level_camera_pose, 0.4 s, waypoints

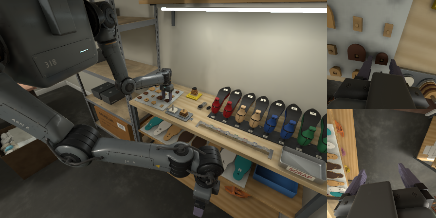R 110 583 263, 0 100 0, -36 0 -93, 94. L 3 657 1049, 0 100 0, 82 0 -57, 51. Base. Camera 699, -2 59 81, 100 4 0
R528646316500600500464500407094 L501664512500600500582500443051 B500500500

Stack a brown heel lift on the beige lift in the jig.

L501667512500600500582500443051
